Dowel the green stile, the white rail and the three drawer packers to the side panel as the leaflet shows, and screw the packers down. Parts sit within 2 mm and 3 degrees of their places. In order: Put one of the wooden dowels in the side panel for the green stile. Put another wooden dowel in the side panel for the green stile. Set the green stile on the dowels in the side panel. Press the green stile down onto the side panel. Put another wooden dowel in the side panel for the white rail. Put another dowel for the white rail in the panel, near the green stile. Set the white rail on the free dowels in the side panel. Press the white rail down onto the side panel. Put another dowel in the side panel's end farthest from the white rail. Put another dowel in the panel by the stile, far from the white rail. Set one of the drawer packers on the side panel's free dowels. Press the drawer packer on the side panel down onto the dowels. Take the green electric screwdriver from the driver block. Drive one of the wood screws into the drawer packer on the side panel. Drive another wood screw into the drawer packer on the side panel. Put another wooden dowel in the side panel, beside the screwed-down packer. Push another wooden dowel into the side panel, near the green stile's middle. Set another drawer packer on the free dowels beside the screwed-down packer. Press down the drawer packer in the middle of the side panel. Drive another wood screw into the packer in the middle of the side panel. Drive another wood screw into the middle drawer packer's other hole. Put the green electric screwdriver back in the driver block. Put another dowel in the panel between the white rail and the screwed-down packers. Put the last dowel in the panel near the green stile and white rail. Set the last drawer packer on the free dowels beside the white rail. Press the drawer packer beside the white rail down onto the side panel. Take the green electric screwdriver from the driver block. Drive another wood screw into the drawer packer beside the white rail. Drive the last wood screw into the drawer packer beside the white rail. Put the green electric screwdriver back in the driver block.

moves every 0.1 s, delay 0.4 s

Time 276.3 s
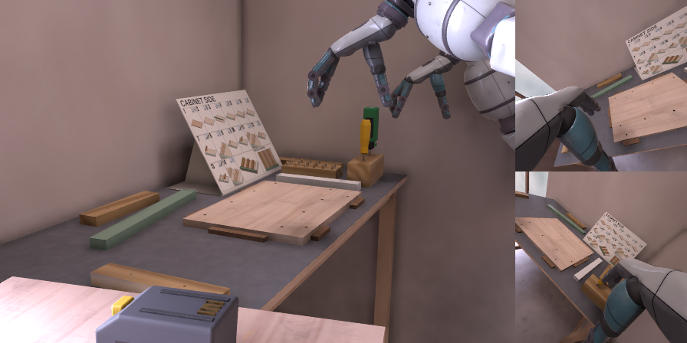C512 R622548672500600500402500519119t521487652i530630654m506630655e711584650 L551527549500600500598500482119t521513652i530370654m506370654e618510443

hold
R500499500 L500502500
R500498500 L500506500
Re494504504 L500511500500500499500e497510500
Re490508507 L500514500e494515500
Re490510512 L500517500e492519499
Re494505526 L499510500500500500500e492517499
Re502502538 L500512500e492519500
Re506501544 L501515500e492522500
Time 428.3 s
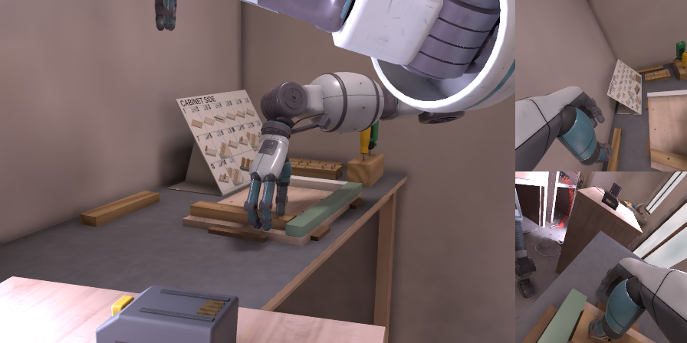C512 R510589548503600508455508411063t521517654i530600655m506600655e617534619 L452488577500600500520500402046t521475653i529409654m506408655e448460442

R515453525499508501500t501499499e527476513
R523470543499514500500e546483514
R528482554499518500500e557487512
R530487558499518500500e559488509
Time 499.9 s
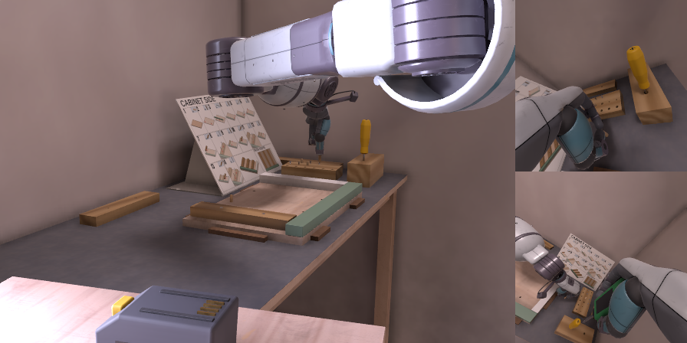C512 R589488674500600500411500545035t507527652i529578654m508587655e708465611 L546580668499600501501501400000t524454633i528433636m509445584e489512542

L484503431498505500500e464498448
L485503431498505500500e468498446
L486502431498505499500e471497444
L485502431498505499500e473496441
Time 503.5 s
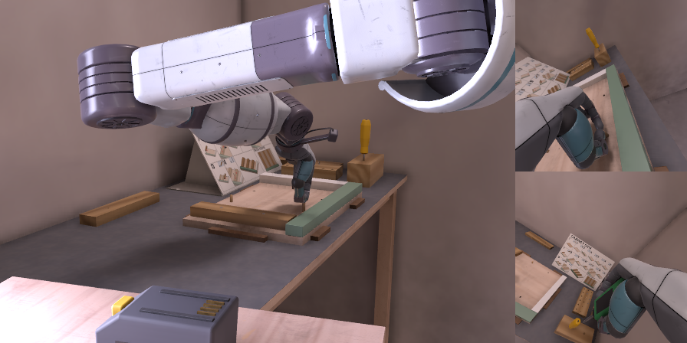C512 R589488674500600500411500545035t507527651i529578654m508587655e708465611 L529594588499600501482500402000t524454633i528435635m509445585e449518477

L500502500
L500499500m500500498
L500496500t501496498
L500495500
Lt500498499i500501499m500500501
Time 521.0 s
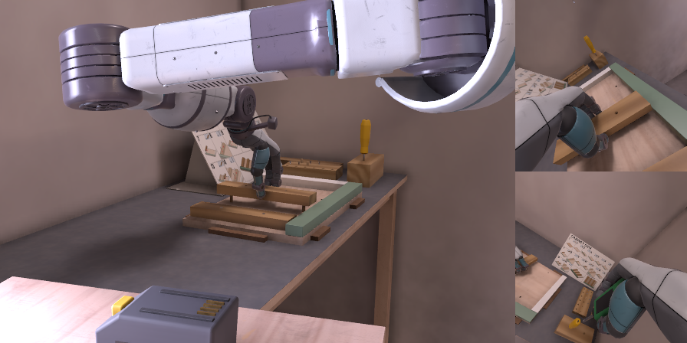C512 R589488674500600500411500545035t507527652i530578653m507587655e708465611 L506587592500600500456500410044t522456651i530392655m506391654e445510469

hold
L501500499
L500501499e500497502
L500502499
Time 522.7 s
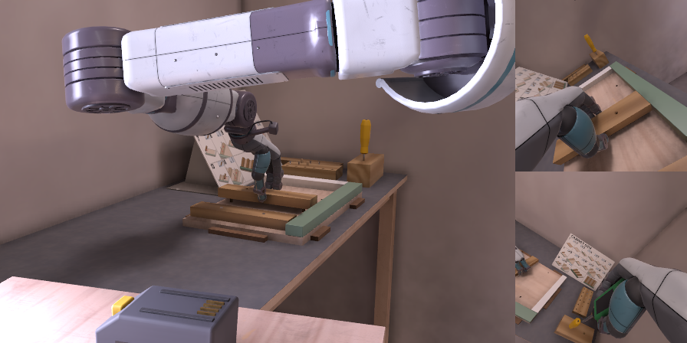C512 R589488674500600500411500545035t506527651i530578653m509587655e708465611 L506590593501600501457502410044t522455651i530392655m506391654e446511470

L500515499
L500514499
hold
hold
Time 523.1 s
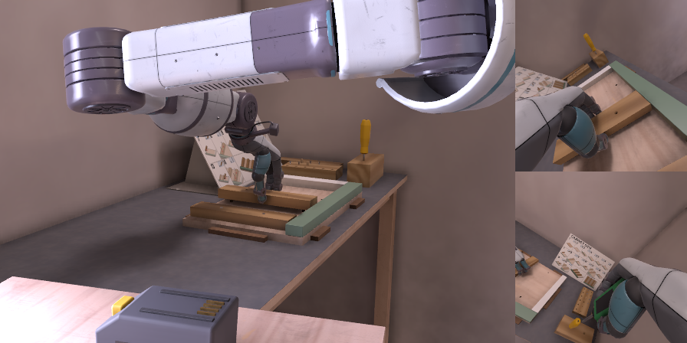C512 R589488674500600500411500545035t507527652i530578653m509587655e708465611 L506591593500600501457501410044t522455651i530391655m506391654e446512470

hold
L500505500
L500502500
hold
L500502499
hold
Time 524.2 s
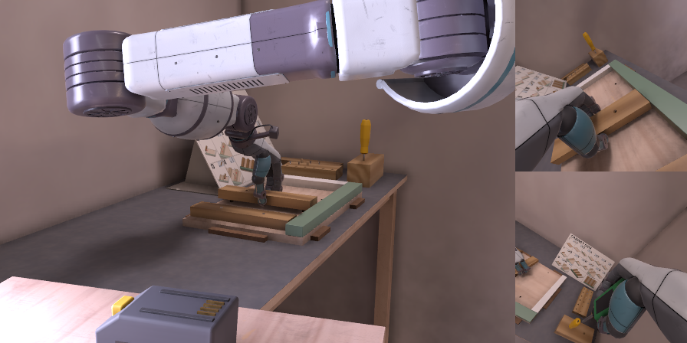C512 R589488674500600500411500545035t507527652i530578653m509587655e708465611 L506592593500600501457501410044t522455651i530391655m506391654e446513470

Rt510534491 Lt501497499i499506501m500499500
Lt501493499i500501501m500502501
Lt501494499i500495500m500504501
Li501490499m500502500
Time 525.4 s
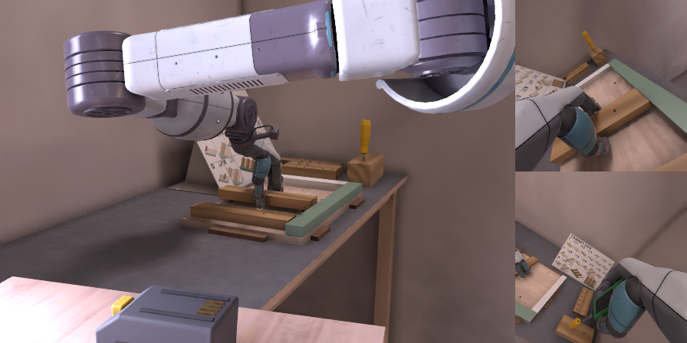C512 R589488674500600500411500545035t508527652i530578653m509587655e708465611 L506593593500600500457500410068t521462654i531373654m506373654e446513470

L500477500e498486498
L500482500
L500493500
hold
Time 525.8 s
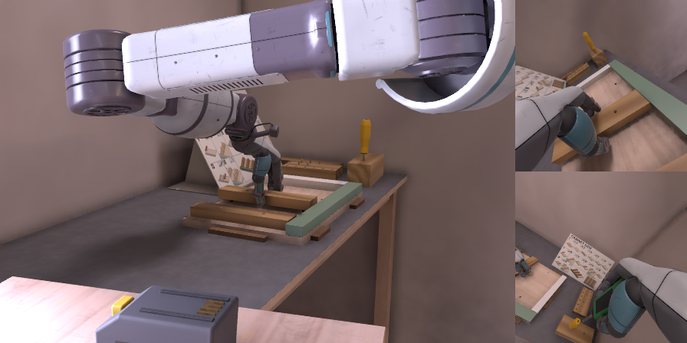C512 R589488674500600500411500545035t508527652i530578653m509587655e708465611 L506591593500600500457500410068t521462654i530373654m506373654e446512470

hold
L499494500t500521499i500501500m499503500
L499489501i500504500m499506500
L496486506t500516500i500507500m500509501
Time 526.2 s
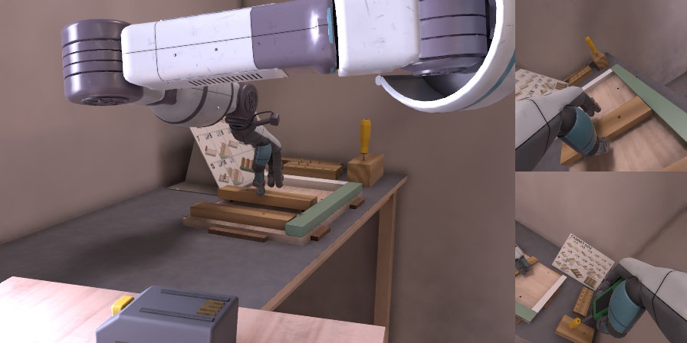C512 R589488674500600500411500545035t508527652i530578653m509587655e708465611 L507585593500600501457500410068t521462654i530373654m506373654e445508470

L492489513i500509500m500510500
L485493524i500509500m500511500
L479498533i500510500m500511500
L475500538i500510500m500511500e506500527
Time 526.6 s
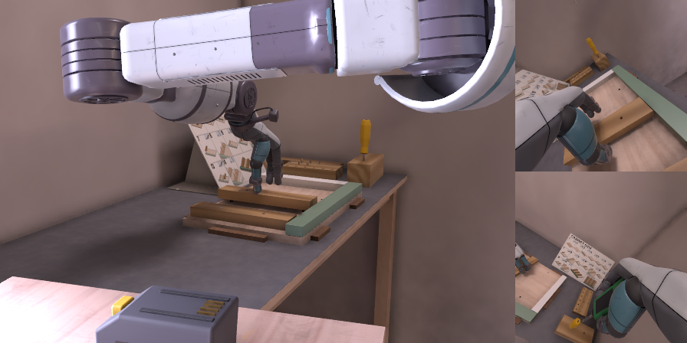C512 R589488674500600500411500545035t508527652i530578653m509587655e708465611 L506583593500600501457500410082t521479653i530377655m506378654e445508470

L475501538i500511500m500511500e507500529
L477505536500500501500i500510500m500505500e508504527
L480511530i500504500m500505500e509509524
Rt508534491 L487517518i500504500e506509514
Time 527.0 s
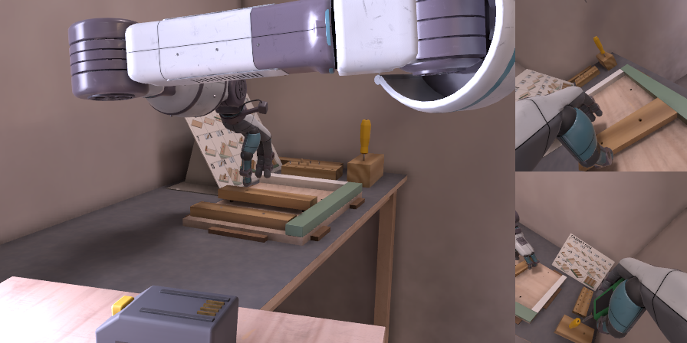C512 R589488674500600500411500545035t508527652i530578653m509587655e708465611 L499580604500600500457500410071t521482654i530389655m506392654e446507476

L495520507t501497500
L499521500t500501500i500501500
L501521498i500501500
L500527498t500499500
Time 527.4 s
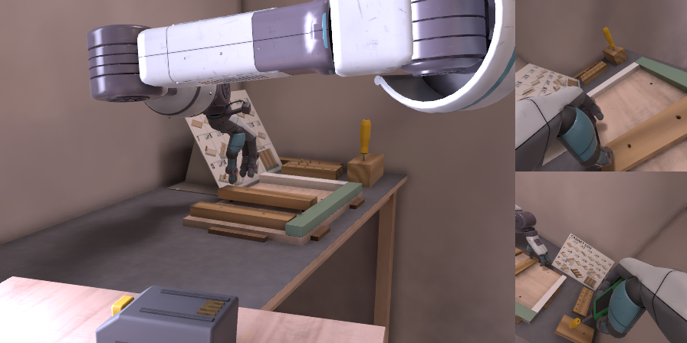C512 R589488674500600500411500545035t508527652i530578653m509587655e708465611 L490583618500600499457499410062t521482654i529399655m506401654e450509487

L499530498
L498529498t503499500
L498528498t503498500
hold
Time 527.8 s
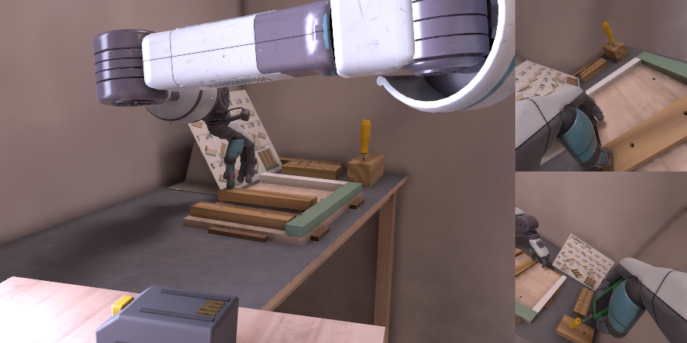C512 R589487673500600500411500545035t508527652i530578653m509587655e708465611 L490587619499600499457498410061t519483653i529402655m506402654e451511490

L499526497504501497500t503497501
Lt503497502
Lt503497502
Lt504496502
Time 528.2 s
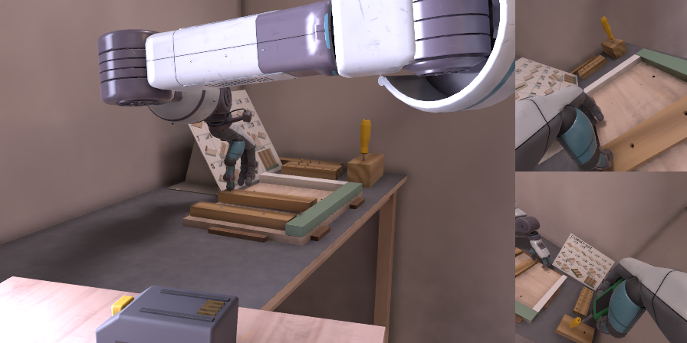C512 R590488673500600500411500545035t508527652i530578653m509587655e708465611 L490588619497600496457495410062t520484652i529402655m506402654e452511492

L498528497
L498531497t504496502
L499531496
Lt503495502
hold
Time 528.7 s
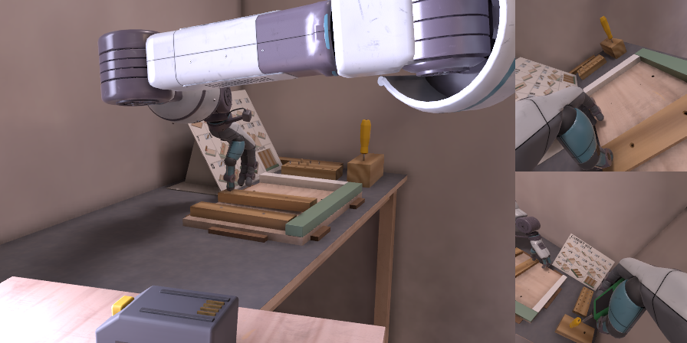C512 R590488673500600500411500545035t508527652i530578653m509587655e708465611 L490588619497600495456494410061t520484653i529402655m506402654e452511492

Lt504496501
L498528496
L498516496t505495500e496509484
L500502496e494502483
L510489493t505497500
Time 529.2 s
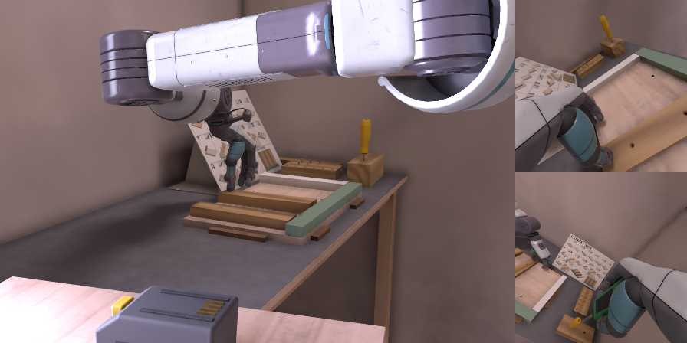C512 R590488673500600500411500545035t508527652i530578653m509587655e708465611 L490589619496600495456494410061t520483654i529402655m506402654e452512493

L522479488
L534480482t499502500
L544491477t497503499e496494488
L547502475t497503499e498497493
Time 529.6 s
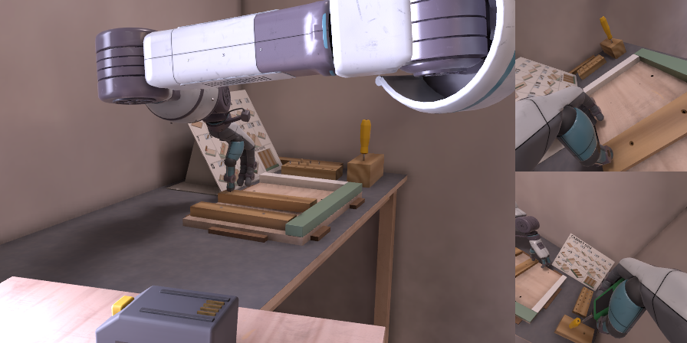C512 R589488674500600500411500545035t508527652i530578653m509587655e708465611 L490588618498600496456495410057t523480654i529402655m506402654e451510492

L545502478
L546503478t499501500
L546502477
L546502477e502504504
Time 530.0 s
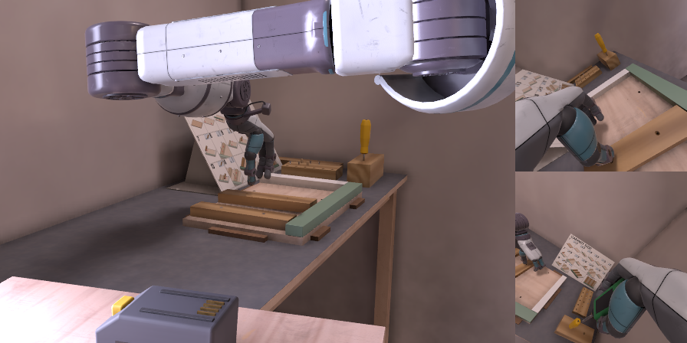C512 R589487674500600500411500545035t508527652i530578653m509587655e708465611 L505582611499600500456500410058t523481653i529402655m506402654e449508486

L544504478e502505506
L531511485e503509505
L515519492e503513503
L503521498e502511501
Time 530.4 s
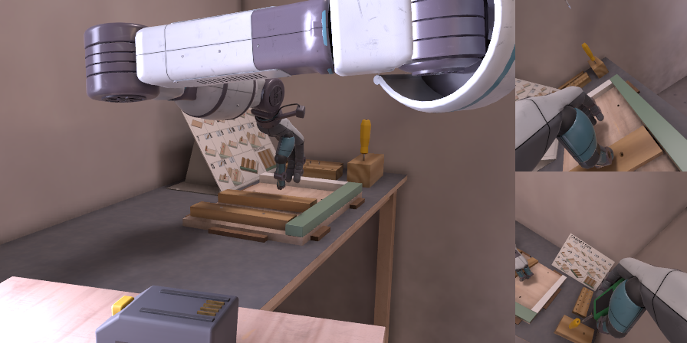C512 R589488674500600500411500545035t508527652i530578653m509587655e708465611 L523582602499600500456500410060t522482653i529402655m506402654e449509485

L500523499
L499524499
L499532499
L499532499
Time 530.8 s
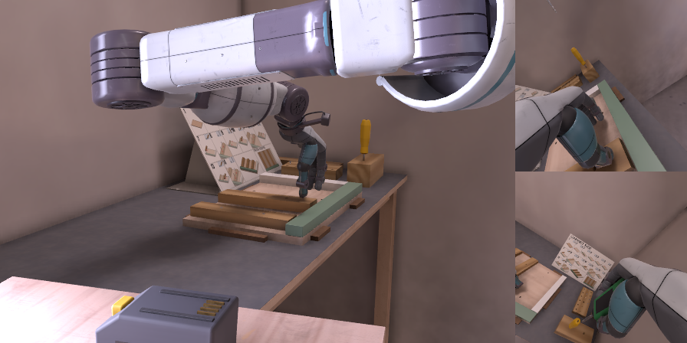C512 R589487674500600500411500545035t508527652i530578653m509587655e708464611 L534587597499600500456500410060t522482653i529402655m506402654e450512487

L497531499
Lt502499502
L495530499t503499502
hold
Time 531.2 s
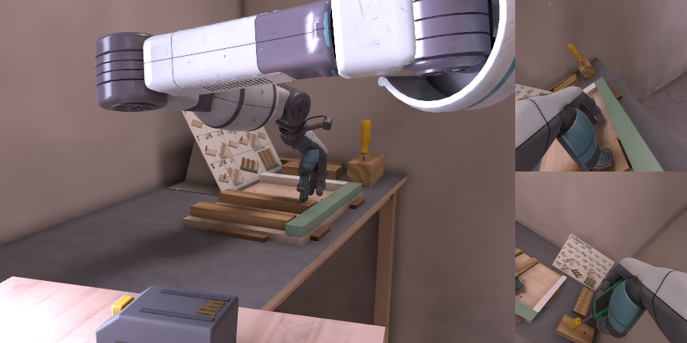C512 R590487673500600500411500545035t508527652i530578653m509587655e708465611 L535589597498600497456497410061t520483652i529402655m506402654e451513490

Lt503499502
R496500504 L496528498
R487506510t507534491i499483494 L496521499t504499503
R476513517 L496512499
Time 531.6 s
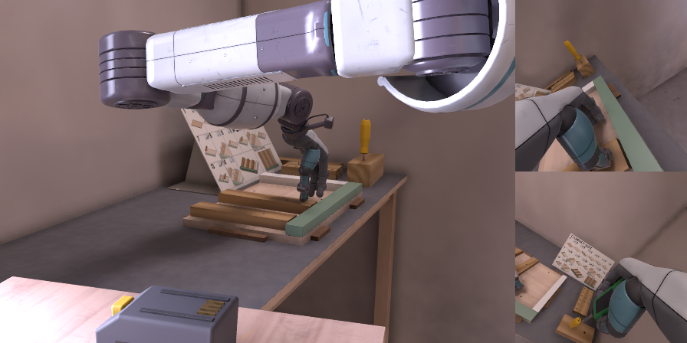C512 R590488673500600500411500545035t508527652i530578653m509587655e708465611 L535590597497600494456493410061t520483652i529402655m506402654e452512492

R461522525501500500500e469495515 L496501499e495506482
R451528530e459494518 L496489499t504501501e494498483
R447531532502500500500e452497520 L496467498t504502500e493486484
R449532531502500500500e449501519 L494448493504498499500t500501499e492476483
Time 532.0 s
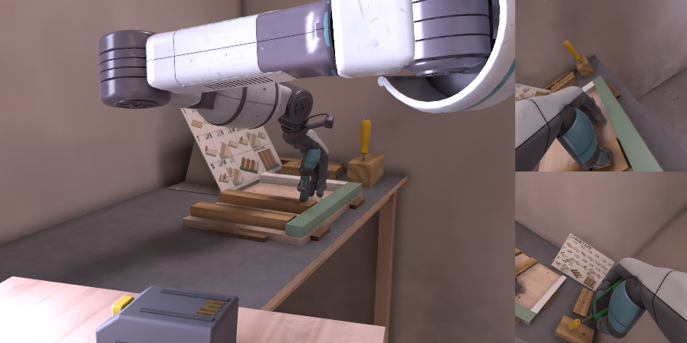C512 R587489675500600500411500545035t507527652i530578653m509587655e707465612 L535589597496600494456493410059t520482653i529402655m506402654e452512492

R451533530e449505518 L484450481502494499500t498500499e489475470
R452537530502500501500e448510516 L473464468501490499500t497500499e486481454
R453543529503500501500e451515514 L463477459500487499500e486487442
R456548526e453519512 L459483456500486500500e489490438
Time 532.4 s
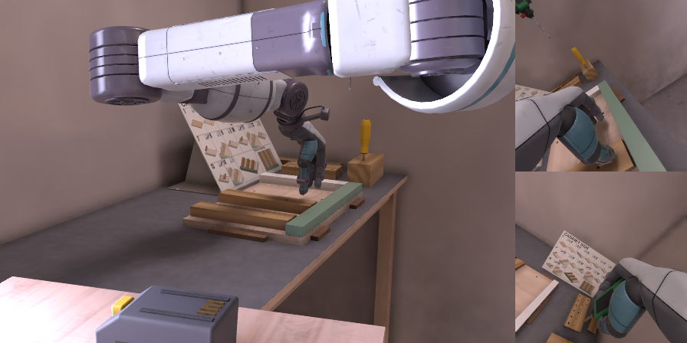C512 R567501688500600501411500545035t507527652i530578653m509587655e691464619 L533580596499600499456499410060t524482655i529402655m506402654e450510488

R463554523e459523510 L458485455499486500500e493491436
R471559519502500500500e465527508 L460486455499486500500e496492435
R480564514e474529506 L460486455499486500500e500492434
R487564509502500501500e482530505 L460486455499486500500e504492434
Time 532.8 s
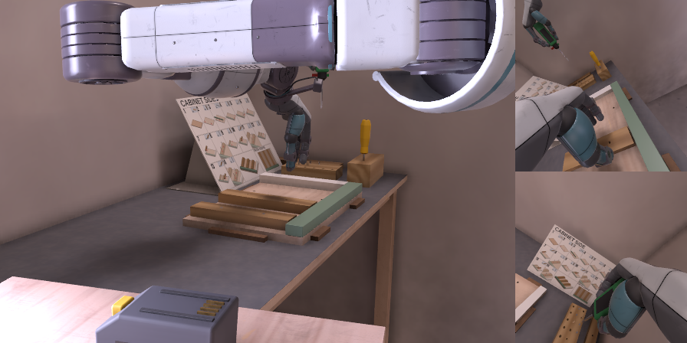C512 R548517700500600502410499544035t507527652i530578653m509587655e669467626 L522566583500600501470501404060t521482654i529402655m506402654e445501471

R493552505e491524503 L459485455499486500500e508492435
R497537502e496517502 L459486455499486500500e512493436
R500523500 L460486455499486500500e515495437
R501511500 L461485457499486500500e518496442
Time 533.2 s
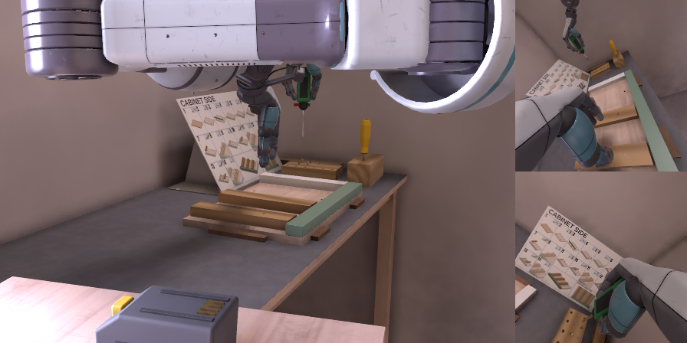C512 R536542707500600503410499544035t507527652i530578653m509587655e653478629 L505559564500600501490501400060t521482654i529402655m506402654e443498443

R501505499 L469489465499489500500e516496453
L479494476499493500500
L489497489499496500500
hold
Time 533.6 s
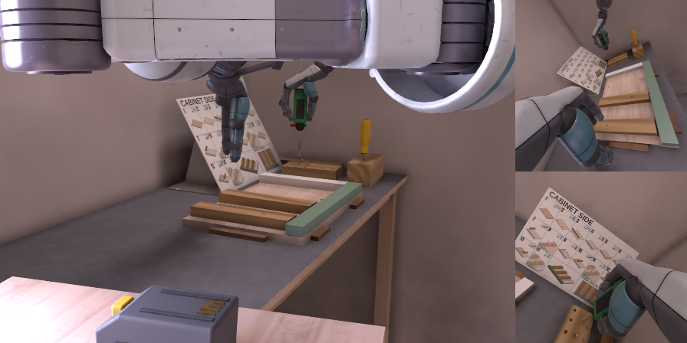C512 R535555708499600504410497544035t507527652i530578653m509587655e650486630 L488553546500600501511501401060t521482654i529402655m506402654e448495415

hold
L500501500
hold
hold
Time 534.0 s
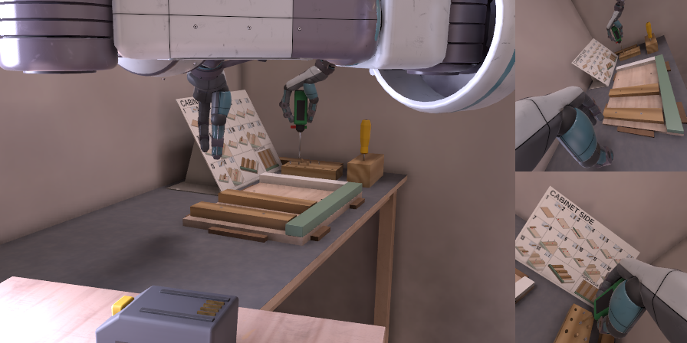C512 R535556708499600505410497544035t507527652i530578653m509587655e651486630 L481550537500600501520501402060t521482654i529402655m506402654e453494401

L500500499
L500501499
hold
hold
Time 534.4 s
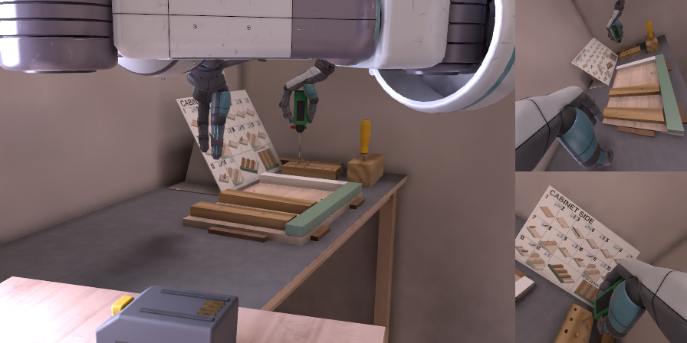C512 R535556708499600504410497544035t507527652i530578653m509587655e650486630 L480550537500600500520500402060t521482654i529402655m506402654e453494401

R500499499
hold
R500501500
R500504501
R499506501t509534491m499485495
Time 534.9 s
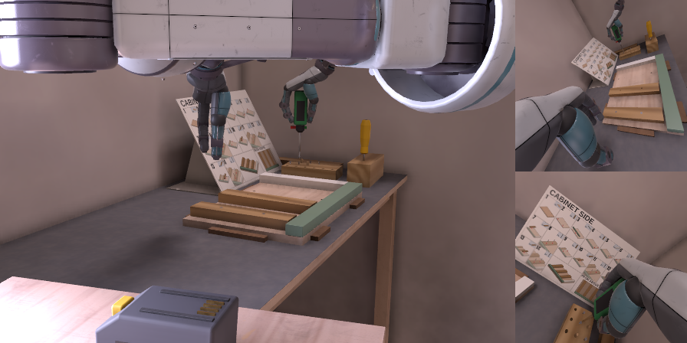C512 R535556708499600504410497544035t507527652i530578653m509587655e650486630 L480551537500600500520500402060t521482654i529402655m506402654e453494401

R499505501
R500504500
R501505500
R500505500
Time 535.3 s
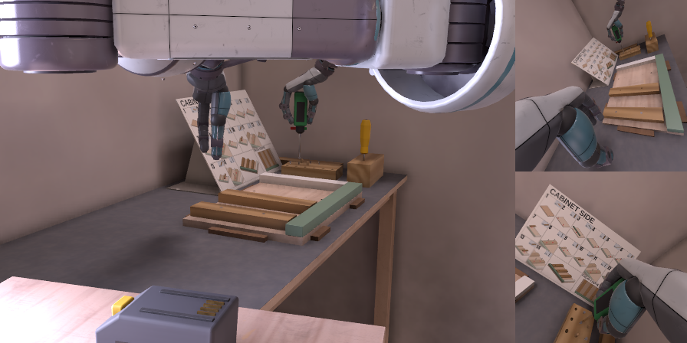C512 R535558708499600504410497544035t507527652i530578653m509587655e650487630 L480551537500600500520500402060t521482654i529402655m506402654e453494401

R500506500
R500507500
hold
R500505500
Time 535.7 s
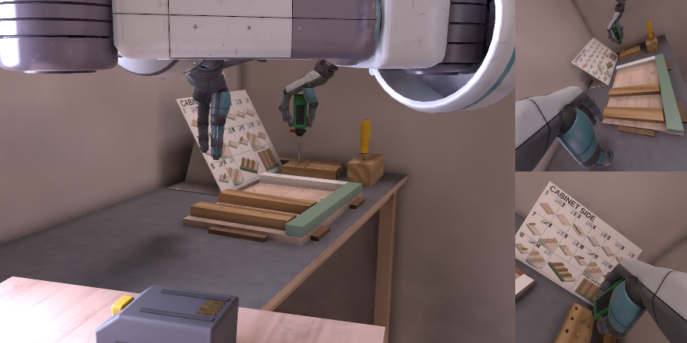C512 R535560709499600504410497544035t508527652i530578653m508587655e650488630 L480550537500600500520500402060t521482654i529402655m506402654e453494401

hold
hold
hold
R501499501
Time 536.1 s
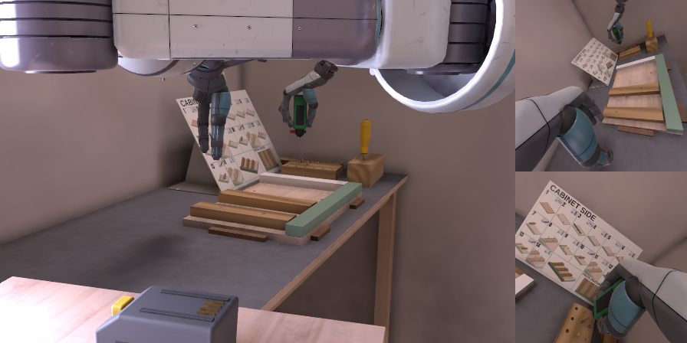C512 R534560708499600505410497544035t507527652i530578653m508587655e650489630 L481551537500600500520500402060t521482654i529402655m506402654e453494401

R501493501
R500484500
R500474499
R500470499e500484499
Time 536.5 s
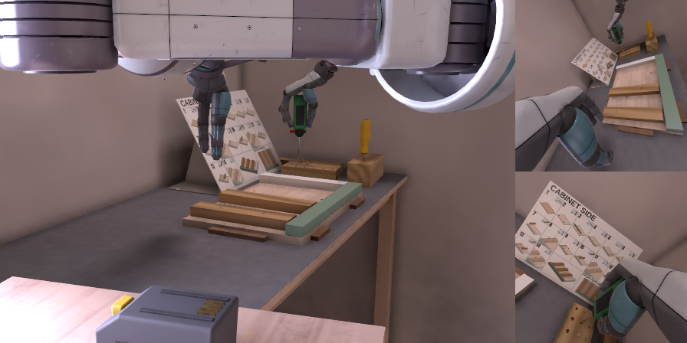C512 R534560708499600505410497544035t507527652i530578653m508587655e650489630 L481551537500600500520500402060t521482654i529402655m506402654e453494401

R500472499
R499482499 L500500499
hold
hold
